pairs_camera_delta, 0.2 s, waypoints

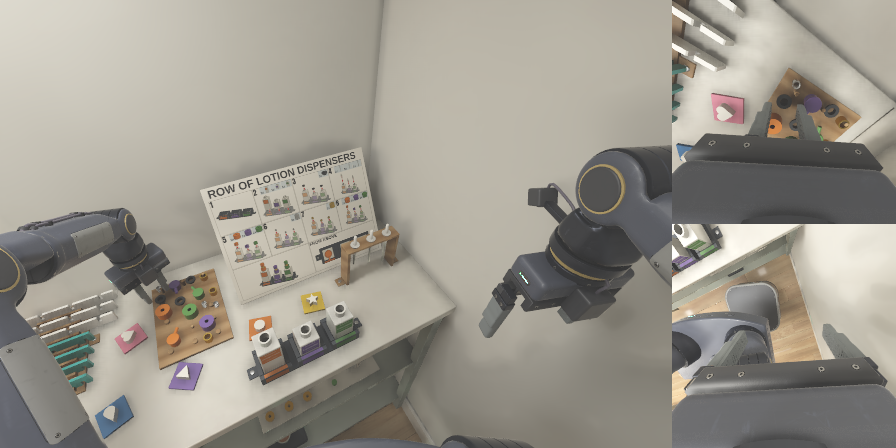R 261 129 421, 0 72 69, 99 -12 12, 110. L -441 167 762, 0 72 69, 58 -56 59, 35. Base. Camera 697, 0 -72 -69

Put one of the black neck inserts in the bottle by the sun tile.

R: position x=+0 y=+0 z=+0 rotation rx=+0.1 ry=+0.0 rz=+0.0 | L: position x=+0 y=+6 z=+7 | base forward=+0 left=+0 turn_left=+0.0
